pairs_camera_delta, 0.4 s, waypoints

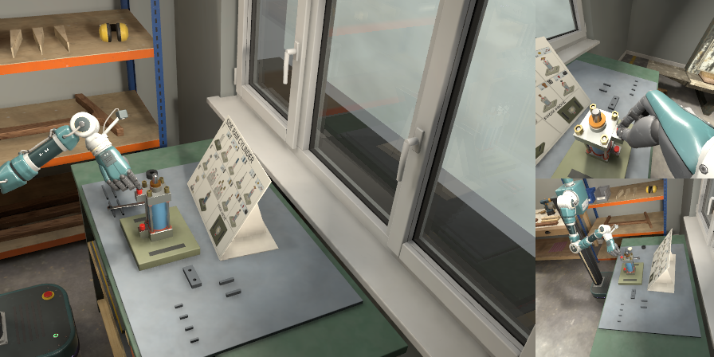R -375 21 1559, 38 63 67, 44 51 -74, 0, tips 14 40 124, 17 48 125, 6 44 67, -10 41 60, -21 40 54. Base. Camera 1920, 6 -83 -56

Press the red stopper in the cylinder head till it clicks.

position x=-2 y=+7 z=+5 rotation rx=+0.0 ry=-0.7 rz=+1.1 grip=+1 thumb thumb_x=+2 thumb_y=+7 thumb_z=-1 index index_x=+0 index_y=-2 index_z=+0 middle middle_x=+0 middle_y=+0 middle_z=+2 ring ring_x=+0 ring_y=+0 ring_z=+2 little little_x=+0 little_y=+0 little_z=+1 | base forward=+0 left=+0 turn_left=+0.0
